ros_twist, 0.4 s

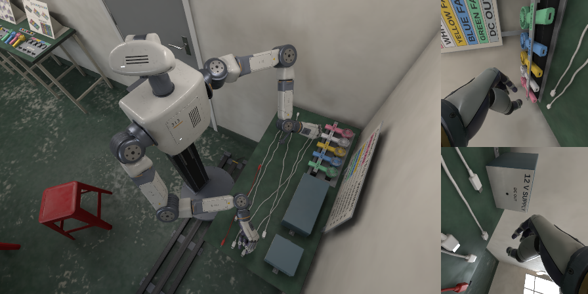R 544 -172 87, 14 -81 -57, 99 14 5, 12, tips 15 28 125, 15 65 125, 6 43 74, -10 40 67, -21 39 60. L 453 543 130, 4 82 -58, -100 1 -5, 10, tips 15 -30 124, 15 -64 125, 6 -44 75, -10 -40 66, -22 -39 59. Base. Camera 638 -242 1214, -41 30 -86, 73 68 -11

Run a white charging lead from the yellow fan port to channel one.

right_twist: {linear: {x: 0.006, y: 0.002, z: -0.014}, angular: {x: 0.00, y: 0.00, z: 0.00}}
right_gripper: {position: 0.012}
right_thumb: {thumb_x: 0.000, thumb_y: 0.000, thumb_z: 0.000}
right_index: {index_x: 0.000, index_y: 0.000, index_z: 0.000}
right_middle: {middle_x: 0.000, middle_y: 0.000, middle_z: 0.000}
right_ring: {ring_x: 0.000, ring_y: 0.000, ring_z: 0.000}
right_little: {little_x: 0.000, little_y: 0.000, little_z: 0.000}
left_twist: {linear: {x: -0.007, y: 0.080, z: -0.097}, angular: {x: 0.12, y: -0.01, z: 0.01}}
left_gripper: {position: 0.010}
left_thumb: {thumb_x: 0.000, thumb_y: 0.000, thumb_z: 0.000}
left_index: {index_x: 0.000, index_y: 0.000, index_z: 0.000}
left_middle: {middle_x: 0.000, middle_y: 0.000, middle_z: 0.000}
left_ring: {ring_x: 0.000, ring_y: 0.000, ring_z: 0.000}
left_little: {little_x: 0.000, little_y: 0.000, little_z: 0.000}
cmd_vel: {linear: {x: 0.000, y: 0.000}, angular: {z: 0.000}}
